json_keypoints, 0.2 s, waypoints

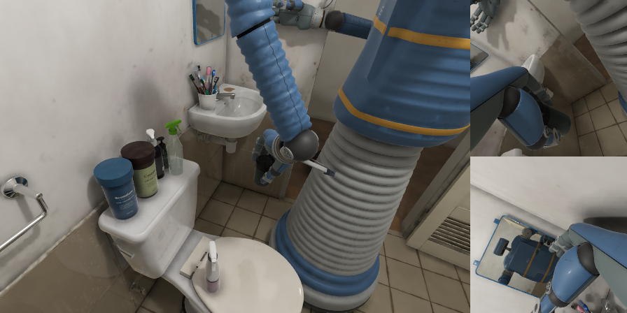R 563 -257 1249, 67 74 11, 75 -66 -8, 154, tips 26 -17 196, 37 167 199, 7 168 200, -22 168 194. L 359 255 774, 33 -11 -94, -22 96 -19, 58, tips 28 -32 198, 37 -115 200, 8 -117 199, -22 -111 194. Camera 253 954 1330, 25 -77 -59, -93 -36 6
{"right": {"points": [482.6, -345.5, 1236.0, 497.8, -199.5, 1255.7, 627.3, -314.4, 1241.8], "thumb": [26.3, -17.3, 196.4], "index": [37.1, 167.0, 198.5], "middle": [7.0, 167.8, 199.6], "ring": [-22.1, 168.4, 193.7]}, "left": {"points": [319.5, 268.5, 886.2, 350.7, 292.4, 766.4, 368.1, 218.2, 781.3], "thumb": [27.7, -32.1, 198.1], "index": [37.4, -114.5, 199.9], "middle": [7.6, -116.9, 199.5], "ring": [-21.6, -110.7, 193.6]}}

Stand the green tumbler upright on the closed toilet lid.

{"right": {"points": [482.5, -345.4, 1235.9, 497.9, -199.4, 1255.6, 627.2, -314.4, 1242.0]}, "left": {"points": [283.2, 391.3, 776.8, 315.2, 410.5, 658.4, 329.5, 350.2, 669.3], "thumb": [28.8, -47.5, 195.8], "index": [36.8, -104.4, 197.9], "middle": [8.0, -112.5, 198.5], "ring": [-21.6, -111.6, 193.7]}}
